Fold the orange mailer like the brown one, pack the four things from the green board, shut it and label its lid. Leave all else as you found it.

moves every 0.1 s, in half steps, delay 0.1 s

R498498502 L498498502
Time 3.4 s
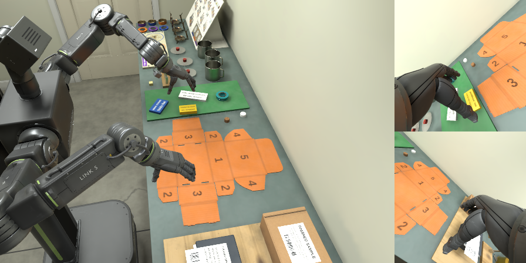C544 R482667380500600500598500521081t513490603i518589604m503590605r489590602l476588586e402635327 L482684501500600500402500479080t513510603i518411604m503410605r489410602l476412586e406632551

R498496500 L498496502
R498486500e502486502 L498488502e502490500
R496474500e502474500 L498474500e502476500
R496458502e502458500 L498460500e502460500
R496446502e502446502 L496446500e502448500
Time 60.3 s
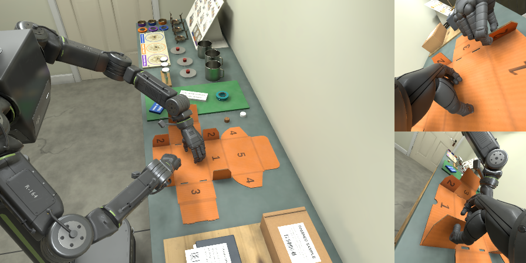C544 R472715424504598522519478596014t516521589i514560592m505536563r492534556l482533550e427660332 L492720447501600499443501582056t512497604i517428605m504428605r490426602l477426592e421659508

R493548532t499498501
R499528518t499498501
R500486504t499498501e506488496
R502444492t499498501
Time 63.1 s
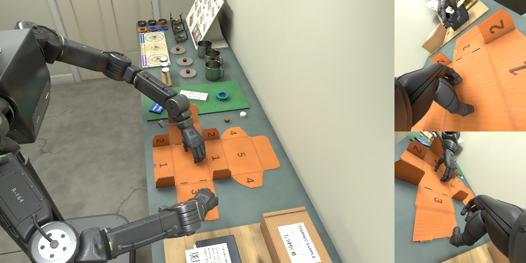C544 R503710381509598519543479588018t514518591i514560592m505536563r492534556l482533550e426653324 L492720446501600499443501582056t512498604i517428605m504429605r490426602l477426592e421659508

R504580496
R500564502
R498542510
R499524516
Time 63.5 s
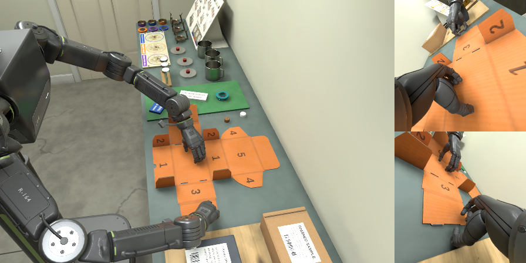C544 R504722380509598519543479588018t514518591i514560592m505536563r492534556l482533550e426658329 L492720446501600499443501582056t512498604i517429605m504429605r490426602l477426592e421659508

R497510520
R497506524
R497494522
R497480520t502499501
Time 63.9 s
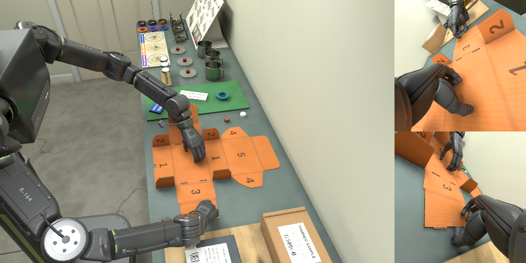C544 R503723382510598518543480588018t512518590i514560592m505536563r492534556l482533550e427659331 L492720446501600499443501582056t512498604i517428605m504429605r490426602l477426592e421659507

R497464522
R497452526t504501500
R496448534t505503499
R494448542
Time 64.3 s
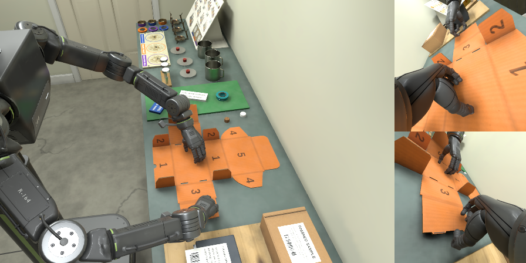C544 R503718384510598518543480588021t510514592i514560592m505536563r492534556l482533550e427658329 L492720446501600499443501582056t512499604i517429605m504430605r490426602l477426592e421659508

R492454550t507506498
R492460550t508507497e510480494
R495464528t509508497
R500474498t510509497
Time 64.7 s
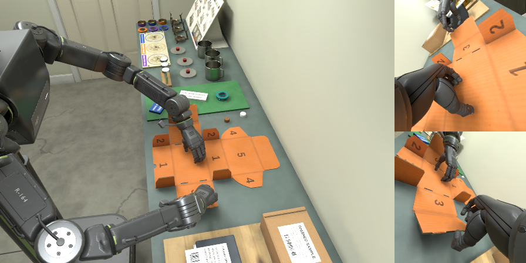C544 R502710388510598518543480588021t510514590i514560592m505536563r492534556l482533550e427654326 L492720446501600499442501582056t511498604i516429605m503430605r490426602l477426592e421659508

R506502464
R511528439t504504500
R509554442t497498502
R508566456t495496502
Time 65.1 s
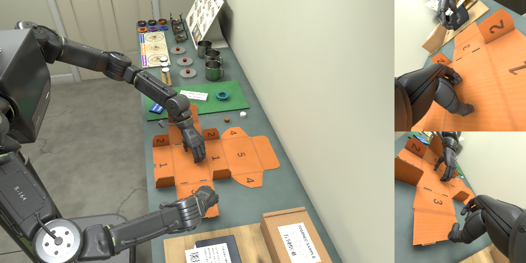C544 R503710384509598518543479588013t519522589i514560592m505536563r492534556l482533550e427653325 L492720447501600499443501582056t512497604i517428605m504428605r490426602l477426592e421659508

R505554476
R503534488
hold
hold
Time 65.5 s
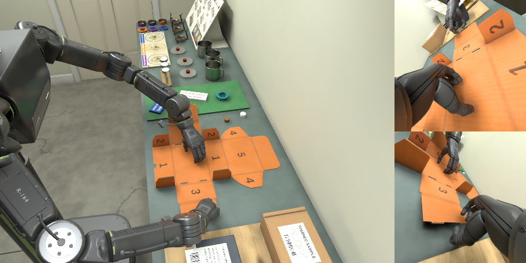C544 R504718380509598519543479588017t514518590i514560592m505536563r492534556l482533550e426657327 L492720446501600499443501582056t512498604i517428605m504429605r490426602l477426592e421659508

hold
hold
R500520504
R498536506
R497538514
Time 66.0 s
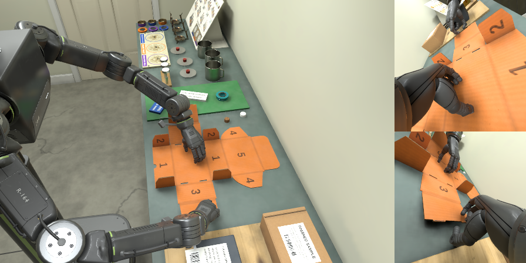C544 R504720379510598518543479588017t514518590i514560592m505536563r492534556l482533550e426657328 L492720446501600499443501582056t512498604i517428605m504429605r490426602l477426592e421659508

R497526520
R497512524
R497504528
R497492526i499501500
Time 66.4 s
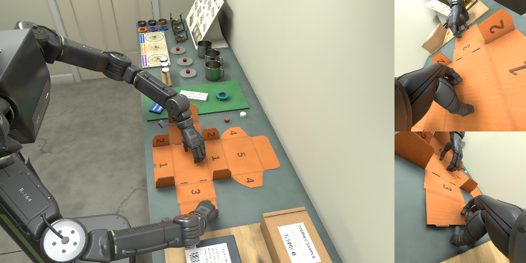C544 R503723382510598518543479588017t513518590i514560592m505536563r492534556l482533550e426660330 L492720446501600499443501582056t512498604i517428605m504429605r490426602l477426592e421659508

R497480524
R497466526e505480486
R497456526
R497448530
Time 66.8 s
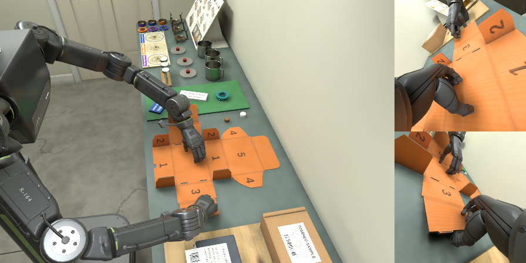C544 R503720386510598518543479588018t514518590i514561592m505536563r492534556l482533550e427659330 L492720446501600499443501582056t512498604i517429605m504429605r490426602l477426592e421659508

R494446536
R492442546
R491438556
R491434566
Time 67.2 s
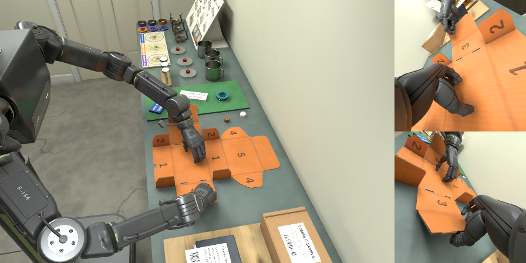C544 R502711391510598518543479588018t514518590i514561592m505536563r492534556l482533550e428655327 L492720446501600499443501582056t512498604i517429605m504429605r490426602l477426592e421659508

R489434573
R488436579r500499500
R488444587
R487454601t505504498e533488530
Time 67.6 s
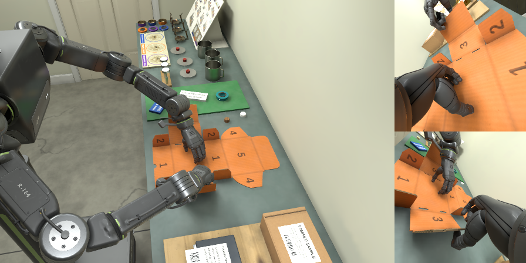C544 R500701401510598518543480588022t509514592i514561592m505536563r492535556l482533550e430651327 L492720446501600499443501582056t512498604i517429605m504429605r490426602l477426592e421659508

R485466613502502502500t507507497
R484486627t509509496r500498499
R482502631t512513495r500497498
R486506595t510511495m500499499r500499499
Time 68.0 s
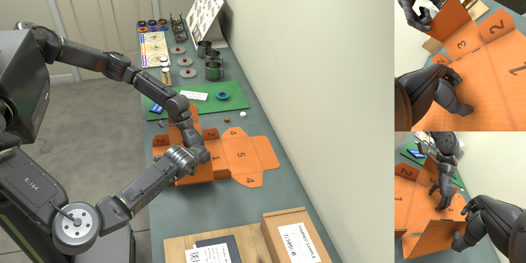C544 R497695418510598517543480588022t512515591i514561592m505537563r492534556l482533550e436649332 L492720446501600499442501582056t511498604i516429605m504429605r490426602l477426592e421659508

R494496544t505507497
R503476482t502503498r500501500
R511456437t501501500
R516436413t497497502
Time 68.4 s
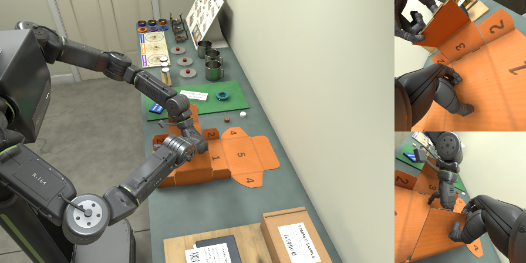C544 R496694424510598518544480588012t519524587i514561592m505536562r492533555l482533550e438651338 L492720446501600499443501582056t512497604i517428605m504429605r490426602l477426592e421659508

R516428409t496495503
R513444433t495495503
R508466462
hold
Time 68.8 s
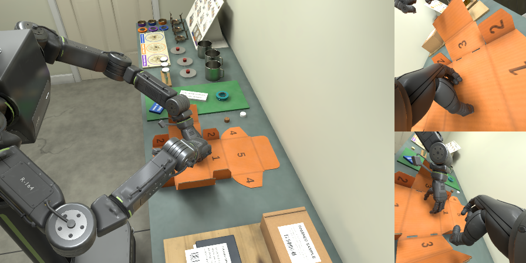C544 R498684412510598518544479587017t514519590i514561592m505536562r492534555l482533550e436645329 L492720446501600499443501582056t512498604i517428605m504429605r490426602l477426592e421659508

hold
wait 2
Rt500499501i500501502m500500501
Rt501495507i500506508m500501510r500499504l500499501
Rt501486513i501517513m499510527r499501521l502496510
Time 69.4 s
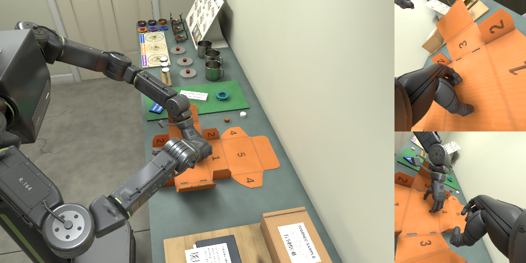C544 R498683411510598518544479587018t513518591i514562592m505536562r492534555l482533550e435644328 L492720446501600499443501582056t512498604i517428605m504429605r490426602l477426592e421659508

Rt501477511i503522510m498534539r497522542l499508532
Rt501477506i504518505m499550532r498549542l495536539
Rt498485500m500537516r499550525l492554525
Rt498493499i502505499m500521502r500537505l493546505
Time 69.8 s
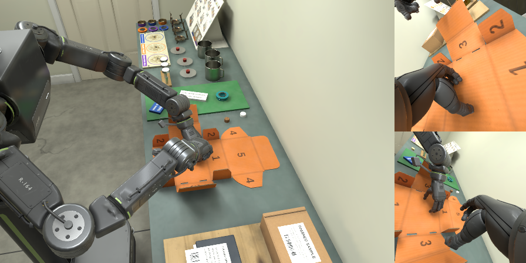C544 R498683411510598518544479587066t515496604i516584605m503565603r490552597l481540583e435644328 L492720446501600499443501582056t512498604i517428605m504429605r490426602l477426592e421659508

Rm500510499r500515498l499522495
Rt500499500r500508499l501509495
hold
Rr500502500
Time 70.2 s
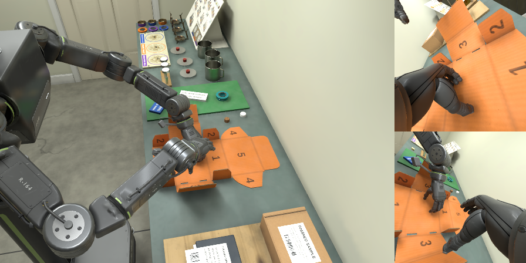C544 R498683411510598518544479587081t513490603i518589604m503588605r489588602l477583588e435644328 L492720446501600499443501582056t512498604i517428605m504429605r490426602l477426592e421659508

R500500500500498500500t500503501i500498501m500498500r500497500l499502499 L496524502
R492500500498494496500t500505502i500495502 L496514502
R484500501496488490500t499502500r500498500l499500500 L496504502
R476502501491484486500t499501500i500497500m500499500r500497500 L496494500
R472500501491482484500t500507502i500495501m500496501r500495500l500498501 L496484498i501499500
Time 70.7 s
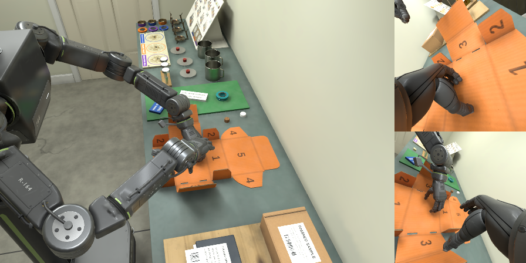C544 R498683411511598518541479589081t513493604i518586605m503588605r490587602l477585588e435644327 L492720446500600499443501582056t512497604i517428605m504428605r490426602l477426592e421659508

R468500499489482482500t500504500i500501499m500497500r500499500 L491480482500496500500
R466498500491482482500t500506500i500501499m500495500r500496500l500498501 L488480466500492500500
R466498502491482482500t500502499i500503498m500496499r500496500 L490488454500492500500
R466498502491482484500i500500498m500495500l500497501 L496496452
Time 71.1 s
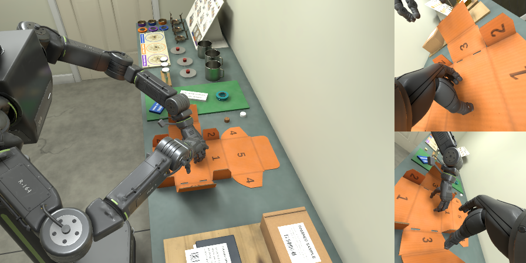C544 R494683410518597514531481593072t513497605i518580607m504584605r490584602l477581589e433644325 L491718445500600499441501581055t513495604i518427605m504427605r490426602l477426592e421659509

R468500501489480484500t500501499i500497498m500495500r500496500l500497501 L498508464
R468502501489480484500t500504500i500495499m500494501r500496500l500497501 L499520480
R468502501489480484500t500505500i500499499m500495500r500496500l500497501 L498528492
R468500501491482482500t500505500i500496500m500495500r500496500l500495501e494492490 L498530498
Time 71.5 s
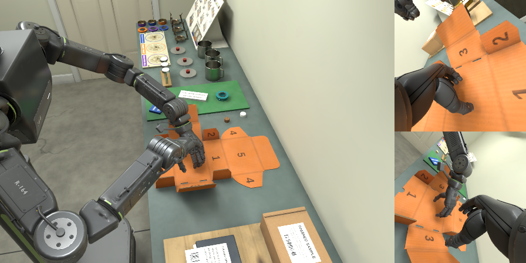C544 R490683410525596511520483597064t513500604i517577605m504577605r490578602l477578590e432643323 L491718438500600499440500580055t513495604i518427605m504427605r490426602l477426592e422660505

R468500501491482484500t500505500i500496500m500496500r500496500e493490488 L498526500
R470500501491482482500t500505500i500495500m500495500r500496500l500495501 L496528502
R472504501489480484500t500505500i500495500m500495500r500496500l500497500 Lt500499501m500498501
R474504501489480484500t500504500i500496500m500495500r500495500l500495500
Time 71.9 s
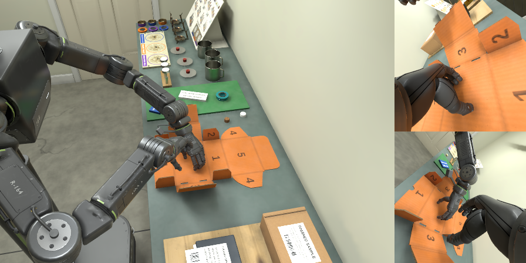C544 R485683410533594510509487599053t513506605i517572605m504572605r490573602l477573592e430642321 L491720438501600499439501580055t512496604i518428605m503429605r490426602l477426592e422660503

R472506501489480484500t500504500i500495500m500496500r500495500l500497500 Lm500497501
R472506501491482484500t500504500i500495500m500495500r500495500l500496500 Lt500498501i500498500m500496501
R470508501491482484500t500504500i500495500r500495500 Lt500497501
R468512501491482484500t500504500i500495500m500495500r500495500l500495500 Lm500495501
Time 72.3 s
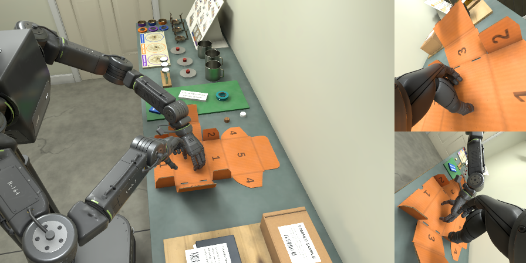C544 R480684410540591508497492600043t513511605i517567605m504566605r490567602l477568592e429641320 L491720438500600499439500580055t513496604i518428605m503429605r490426602l477426592e423660503

R466520502491482486500t500504500i500496500r500495500
R462534502491484486500t500504500i500495500m500496500r500495500l500496500 Lm500494501
R456562502494488490500t500504500 Lt500497500
R452588502496492492500t500504500i500497500m500497500r500497500l500497500 Li500497501m499493502
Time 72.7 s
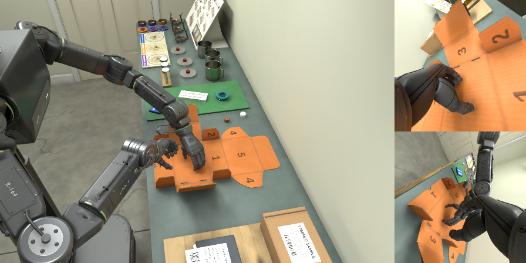C544 R475686410547588508487497599033t513516605i517561605m504561605r490561602l477563592e427642318 L491720438500600500439500580054t513495605i518428605m503429605r490426602l477426592e423660503

R456602502t500502500m500499500 Lt500497500
R466604502t500508498i500495499m500497499r500498500l500498500
R482594501t500502500i500498500m500498500 Lt500497500m500493501
R492584500t500504500i500498500
